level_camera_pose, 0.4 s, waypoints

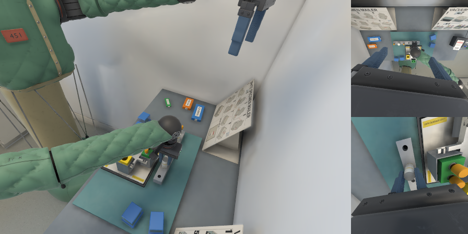R 26 652 417, 0 100 0, -94 0 35, 27. L 173 132 412, 0 100 0, -56 0 -83, 110. Base. Camera 740, 7 68 73, 99 -11 0
R507663354500600500406500535027 L543533353500600500444500417110 B500500500

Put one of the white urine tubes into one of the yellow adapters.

R505635356500600500406500535023
